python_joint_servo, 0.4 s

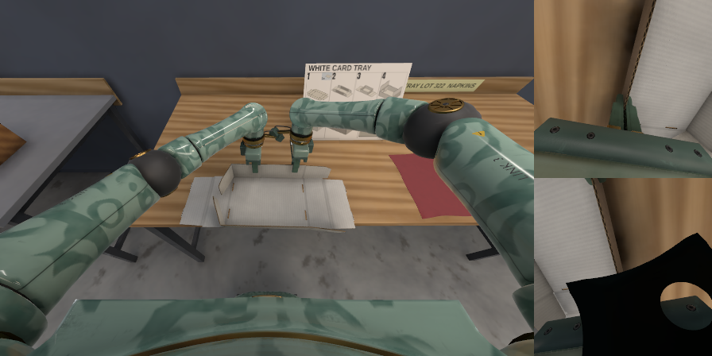R joints 91 12 -112 59 126 -83 -21, 553 -101 63, -10 2 -99, 100 -1 -10, 22. L joints 70 1 -69 47 96 -110 -13, 552 44 50, -10 1 -100, -99 3 10, 2. Torso joints 344. Base. Head 0 54. Camera 137 0 571, 58 0 -81, 0 -100 0
right.servo_j([1.580, 0.206, -1.958, 1.026, 2.204, -1.451, -0.361])
right.gripper.move(0.022)
left.servo_j([1.222, 0.012, -1.200, 0.828, 1.673, -1.926, -0.228])
left.gripper.move(0.002)
torso.move(0.344)
base.move(0.000, 0.000, 0.000)
head.move(0.001, 0.948)

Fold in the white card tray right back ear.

right.servo_j([1.649, 0.238, -1.978, 1.087, 2.244, -1.468, -0.341])
right.gripper.move(0.018)
left.servo_j([1.221, 0.012, -1.200, 0.828, 1.671, -1.924, -0.231])
left.gripper.move(0.000)
